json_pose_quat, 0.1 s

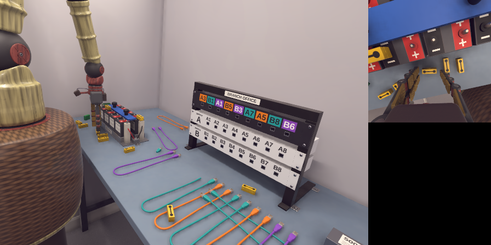R 390 208 44, 0 0 -100, -37 -93 0, 60. Base. Camera -89 -748 440, 73 60 -33, 65 -75 9
{"arm": {"position": [0.390, 0.208, 0.044], "rotation": [0.002, -0.982, 0.189, 0.000], "gripper": 0.060}, "base": [0.000, 0.000, 0.000]}

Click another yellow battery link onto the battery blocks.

{"arm": {"position": [0.391, 0.210, 0.029]}}
